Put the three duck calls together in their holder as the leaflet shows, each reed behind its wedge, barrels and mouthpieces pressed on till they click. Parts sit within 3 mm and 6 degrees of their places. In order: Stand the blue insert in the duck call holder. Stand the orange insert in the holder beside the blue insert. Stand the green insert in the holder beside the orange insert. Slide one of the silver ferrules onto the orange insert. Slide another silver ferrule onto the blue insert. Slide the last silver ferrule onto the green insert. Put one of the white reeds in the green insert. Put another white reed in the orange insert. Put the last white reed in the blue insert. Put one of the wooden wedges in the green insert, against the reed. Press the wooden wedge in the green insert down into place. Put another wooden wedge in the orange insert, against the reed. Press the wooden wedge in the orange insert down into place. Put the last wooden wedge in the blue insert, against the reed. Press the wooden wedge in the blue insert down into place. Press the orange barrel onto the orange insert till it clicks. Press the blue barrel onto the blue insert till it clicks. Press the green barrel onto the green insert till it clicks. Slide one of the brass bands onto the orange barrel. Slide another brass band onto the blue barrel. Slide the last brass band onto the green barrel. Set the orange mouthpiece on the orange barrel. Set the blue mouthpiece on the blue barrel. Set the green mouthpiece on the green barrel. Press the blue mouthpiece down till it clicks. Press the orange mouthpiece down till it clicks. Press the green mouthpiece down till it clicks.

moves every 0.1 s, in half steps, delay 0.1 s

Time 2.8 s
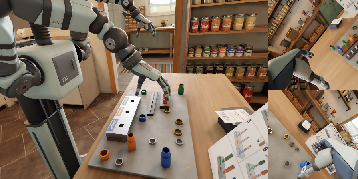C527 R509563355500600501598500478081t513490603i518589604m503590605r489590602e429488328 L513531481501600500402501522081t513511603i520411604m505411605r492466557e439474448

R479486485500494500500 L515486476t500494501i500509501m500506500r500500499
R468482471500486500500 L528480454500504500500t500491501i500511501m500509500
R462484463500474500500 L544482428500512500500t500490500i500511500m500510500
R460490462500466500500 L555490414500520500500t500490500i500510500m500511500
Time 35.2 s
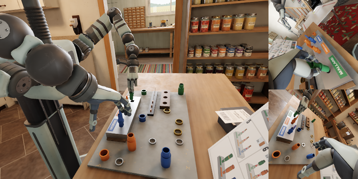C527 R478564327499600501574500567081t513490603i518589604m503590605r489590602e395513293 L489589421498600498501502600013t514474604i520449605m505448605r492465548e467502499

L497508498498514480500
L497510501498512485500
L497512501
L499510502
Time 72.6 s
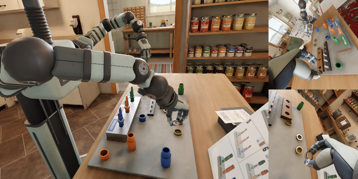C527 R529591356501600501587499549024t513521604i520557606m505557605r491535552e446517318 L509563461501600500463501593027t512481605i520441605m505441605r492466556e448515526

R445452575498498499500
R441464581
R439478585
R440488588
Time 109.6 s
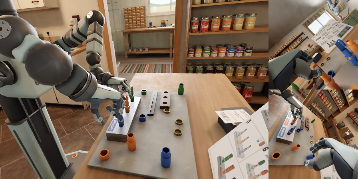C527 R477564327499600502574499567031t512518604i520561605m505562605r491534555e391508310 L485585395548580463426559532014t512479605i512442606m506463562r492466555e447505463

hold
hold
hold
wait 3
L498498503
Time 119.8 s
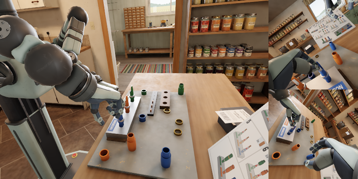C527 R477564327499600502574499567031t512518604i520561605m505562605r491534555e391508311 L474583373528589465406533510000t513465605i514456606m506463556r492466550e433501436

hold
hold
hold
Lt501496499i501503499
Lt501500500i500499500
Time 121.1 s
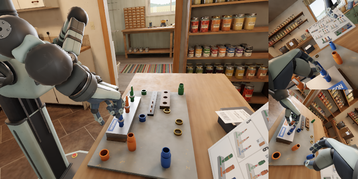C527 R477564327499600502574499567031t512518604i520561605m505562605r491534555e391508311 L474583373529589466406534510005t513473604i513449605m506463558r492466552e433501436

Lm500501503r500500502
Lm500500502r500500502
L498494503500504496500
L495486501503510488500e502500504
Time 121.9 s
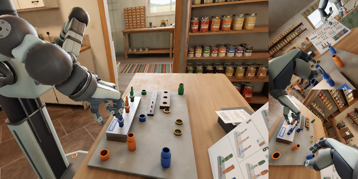C527 R477564327499600502574499567031t512518604i520561605m505562605r491534555e391508310 L474580372539585465415548522014t513479604i513442605m505463562r492466556e434501437

L496500502504512481500e515518502
L497500501503512483500e517520506
L503502499503510488500
L513506498e514514508
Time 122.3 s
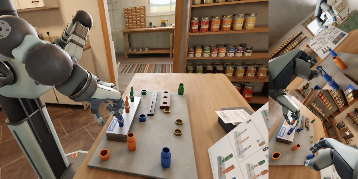C527 R477564327499600502574499567031t512518604i520561605m505562605r491534555e391508310 L474580372546581463424558531014t513479604i513442605m505463562r492466556e437505438

L517508499499500497500e513514506
L519512500
L515514498
L510512499
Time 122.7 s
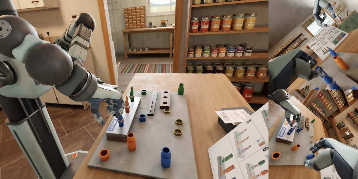C527 R477564327499600502574499567031t512518604i520561605m505562605r491534555e391508310 L478582371548580463426559532014t513479604i513442605m505463562r492466556e440507439

L504512500
L502510501
L498506503
L492500505
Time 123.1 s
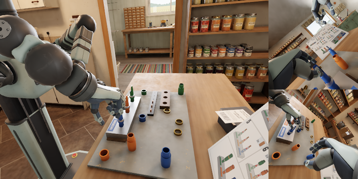C527 R477564327499600502574499567031t512518604i520561605m505562605r491534555e391508310 L479585371548580463426559532014t513479604i513442605m505463562r492466556e440509438

L490496505
hold
L496498502
hold
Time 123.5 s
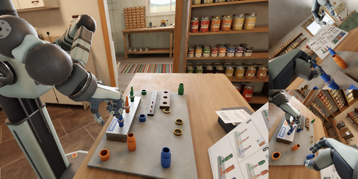C527 R477564327499600502574499567031t512518604i520561605m505562605r491534555e391508310 L478585371548580463426559532014t513479604i513442605m505463562r492466556e440509438

hold
L498472503t500497500i500503500
L503448511503504499500t501487497i502513497m500500499r500500499
L519446530510514499500t500499500i500501500m501500500r500501500
L534462549516524500500t500496499i500504499
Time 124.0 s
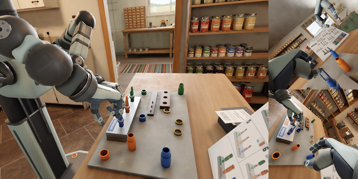C527 R477564327499600502574499567031t512518604i520561605m505562605r491534555e391508310 L479578372547580463426558534004t513473603i514449604m505463562r492466555e439505441

L540476557519532500500t502482494i503517493m500500498r500500498
L540488557519534500500t499503501i499498501m499500500r500499500
L539494552519534500500t499507502
L535496547517534499500i498490503m500500501r500500501
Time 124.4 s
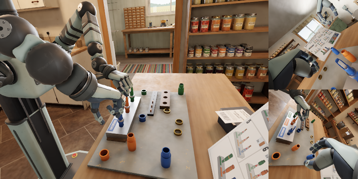C527 R477564327499600502574500567031t512518604i520561605m505562605r491534555e391508310 L488575384539585466436552556000t513469603i515453604m505463561r492466555e439495458

L535496547518534497500i499496501
L535496547520534498500
L533496546520532498500i499499500
L533498546520532498500
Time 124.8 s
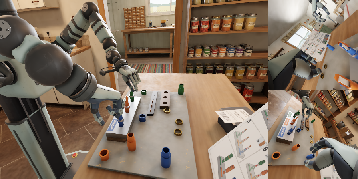C527 R477564327499600502574499567031t512518604i520561605m505562605r491534555e391508310 L495574393533590470453543577009t512476604i513446606m505463562r492466555e440495470

L531502545519532500500
L533504546519532500500
L532506543520532498500
L532510543520532498500
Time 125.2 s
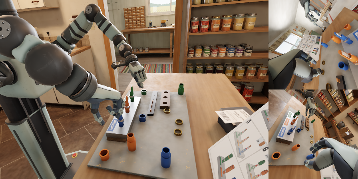C527 R477564327499600502574499567031t512518604i520561605m505562605r491534555e391508310 L502575402527593476472532591009t512476604i513446606m505463562r492466555e442497475

L531516545521534501500
L530522544521532501500
L529530541522532499500
L527538537520532498500
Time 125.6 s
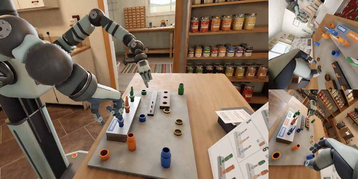C527 R477564327499600502574499567031t512518604i520561605m505562605r491534555e391508310 L509579411523596484495517598009t512476604i513446606m505463562r492466555e446503475

L523548535520532498500
L521558531519530500500
L514566523514524499500
L510568515510516499500
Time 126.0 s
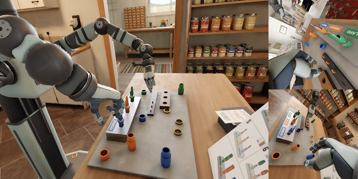C527 R477564327499600502574499567031t512518604i520561605m505562605r491534555e391508310 L514590418521598493517503598009t512476604i513446606m505463562r492466555e452514472

L504558509505508499500
L499542506
L498522503
hold
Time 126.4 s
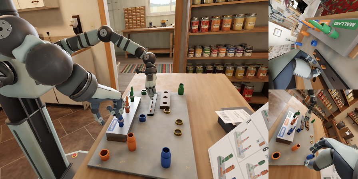C527 R477564327499600502574499567031t512518604i520561605m505562605r491534555e391508310 L516601420521598495523500597009t512476604i513446606m505463562r492466555e455524469

L497500501
hold
L497500501
L496510502
L496520502
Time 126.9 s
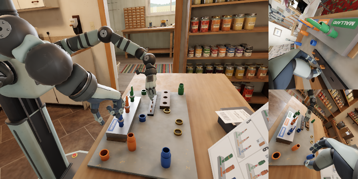C527 R477564327499600502574499567031t512518604i520561605m505562605r491534555e391508310 L516602420521598495523500597009t512476604i513446606m505463562r492466555e455525469

L496524502
L497518501
L497510501
hold
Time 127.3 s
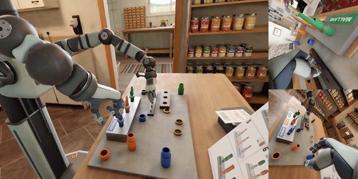C527 R477564327499600502574500567031t512518604i520561605m505562605r491534555e391508310 L516607420521598495523500597009t512476604i513446606m505463562r492466555e456528469

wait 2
Lt500496500i500504500
Lt500495500i500506500
Lt500495500i501506500
Lt500495500i501506500
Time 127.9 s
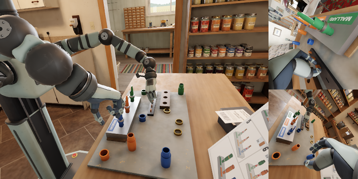C527 R477564327499600502574499567031t512518604i520561605m505562605r491534555e391508310 L516607420521598495523500597005t513473605i513448606m505463562r492466555e456528469

Lt500499500i500503500
Lt501495499i501506498m500500499r500500499
Lt501494498i501506497m500500497r500500497
Lt501491498i501508498
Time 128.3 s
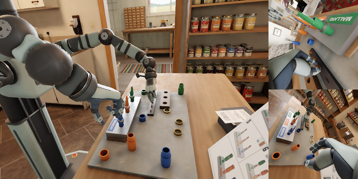C527 R477564327499600502574499567031t512518604i520561605m505562605r491534555e391508310 L516607420521598495523500597002t512472605i513452606m505463562r492466555e456528469

Lm500500497
Lt500492498i501508498m500500497r500500498
Lr500500498
L498490503
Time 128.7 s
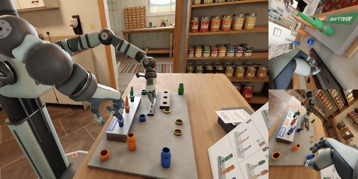C527 R477564327499600502574499567031t512518604i520561605m505562605r491534555e391508310 L516607420521598495523500597001t513471605i513452606m505463559r492466552e456528469

L498470503
L496444502t501493498m500500499r500499499
L493416503
L489400503
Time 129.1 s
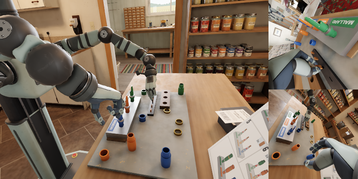C527 R478564327499600502574500567031t512518604i520561605m505562605r491534555e391508310 L516601420521598495523500597001t512471605i513452606m505463557r492466550e455524469

L482396503
L472396504
L459402506
L439420505502502501500e454424519
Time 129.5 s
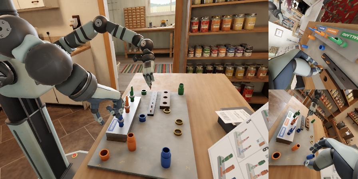C527 R477564327499600502574499567031t512518604i520561605m505562605r491534555e391508310 L512580420521598495523500597001t512471605i513452606m505463556r492465550e450509472

L416448508
L403478506
L402506508
L421534506
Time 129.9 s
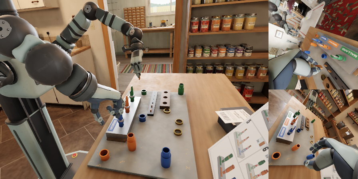C527 R477564327499600502574499567031t512518604i520561605m505562605r491534555e391508310 L497569421521598496523499597001t512471605i513452606m505463556r492465550e438493475

L453556504
L479562504
L493552503
L496532502
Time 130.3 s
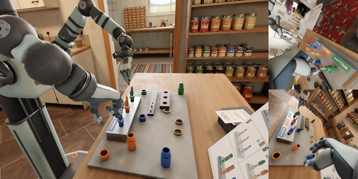C527 R477564327499600502574499567031t512518604i520561605m505562605r491534555e391508310 L486579422521598496523499597001t512471605i513452606m505463556r492465550e436490474

hold
hold
L499498502
hold
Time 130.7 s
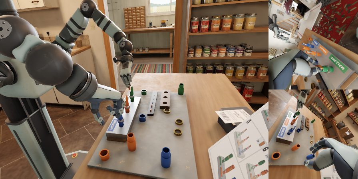C527 R477564327499600502574499567031t512518604i520561605m505562605r491534555e391508310 L485583422521598496523499597001t512471605i513452606m505463556r492465550e437491473

hold
hold
L500500500495494501500
L501500498490488501500
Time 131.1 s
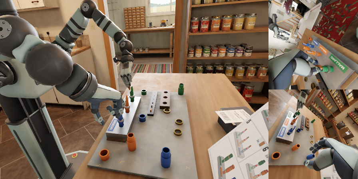C527 R477564327499600502574500567031t512518604i520561605m505562605r491534555e391508310 L486583422521598496523499597001t512471605i513452606m505463556r492465550e437492473

L500502500490492501500
L499504502
L502504501
L505504499
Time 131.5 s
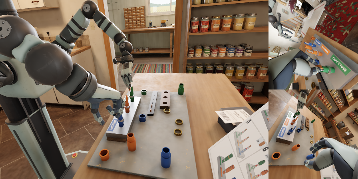C527 R477564327499600502574499567031t512518604i520561605m505562605r491534555e391508310 L486583421520598492519505598001t512471605i513452606m505463556r492465550e438493476

L503506499
L502506501
L499506502t502492498
L498504503
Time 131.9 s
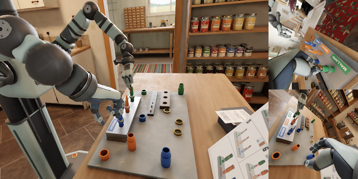C527 R477564327499600502574499567031t512518604i520561605m505562605r491534555e391508310 L487585421520598492519505598001t512471605i513452606m505463556r492465550e439494475

hold
hold
hold
hold
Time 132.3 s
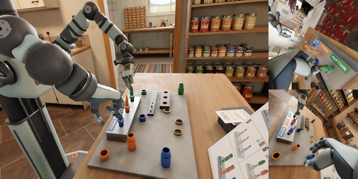C527 R477564327499600502574499567031t512518604i520561605m505562605r491534555e391508310 L487585421520598491519505598001t513471605i513452606m505463556r492465550e440494475

hold
Lt501496499i501504499
Lt499500500i500501500
Lt500501500i500499500
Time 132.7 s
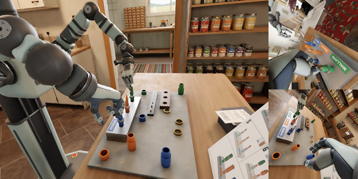C527 R477564327499600502574499567031t512518604i520561605m505562605r491534555e391508310 L487585421520598492519505598001t513471605i513452606m505463556r492465550e440494475

Lt500501500
Li500499500
L497500501t501501500i500499500
Lt500505499i499495499
Lt500507499i499492499m500501503r500501503
Lt500507499i500491499m500500504r500501504
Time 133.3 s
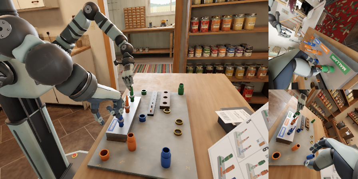C527 R477564327499600502574500567031t512518604i520561605m505562605r491534555e391508310 L487586421520598492519505598005t513474605i513450606m505463556r492465550e440494475

Lt500504500i500494500m500500504r500501504
Lr500500503
Lm500500502
L499494502
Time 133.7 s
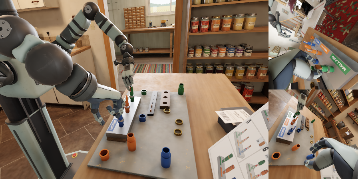C527 R477564327499600502574499567031t512518604i520561605m505562605r491534555e391508310 L487586421520598492519505598016t513481604i513441605m505463561r492466555e440494475

L498488503t500499500
L496482502m500500501
L496482502
L497484498501500498500
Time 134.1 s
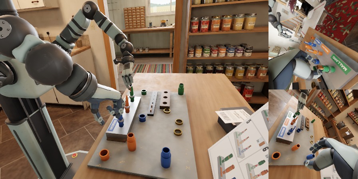C527 R477564327499600502574499567031t512518604i520561605m505562605r491534555e391508310 L487583421520598492519505598015t513480604i513441605m505464562r492466555e439493475

L496492488504502498500
L491498480505504499500
L490500478507504500500
L493500484
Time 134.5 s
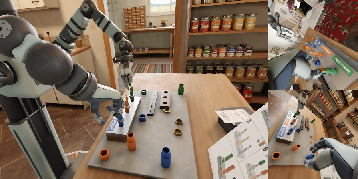C527 R477564327499600502574499567031t512518604i520561605m505562605r491534555e391508310 L486582418521598494520502598015t513480604i513441605m505464562r492466555e438492473

L497502493503502499500
L500506500
L501508503500500500500
L500510504
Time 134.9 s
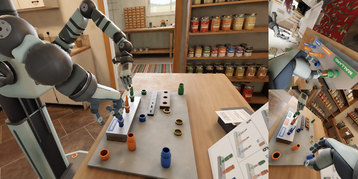C527 R477564327499600502574499567031t512518604i520561605m505562605r491534555e391508310 L486583416521598496522499598015t513480604i513441605m505464562r492466555e438492470

L500512504
L499514502
L501514503
L501516503t501501500
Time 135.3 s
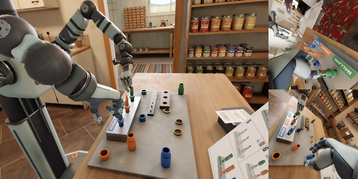C527 R477564327499600502574499567031t512518604i520561605m505562605r491534555e391508310 L486585416522598496521499598015t512480604i513441605m505464562r492466555e439493470

L500518504
L500520504
L500520504
L500518504t502501501
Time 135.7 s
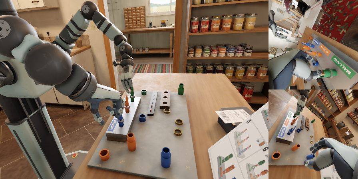C527 R477564327499600502574499567031t512518604i520561605m505562605r491534555e391508310 L486586416522598496521499598015t511480604i513441605m505464562r492466555e440494469

hold
Lt504501501
hold
Lt505500501
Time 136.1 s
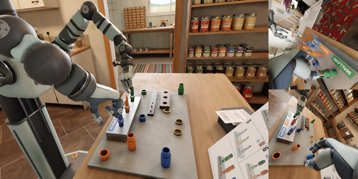C527 R477564327499600502574499567031t512518604i520561605m505562605r491534555e392508311 L486586416522597496521499598015t510480604i513441605m505464562r492466555e440494469

hold
L500504504t503498501i500504500
L500478504t502496500i500506499
L509448501t503477492i504524491m500500498r500500499
R496496502 L525420497t505460479i508538478m500500497r500500497
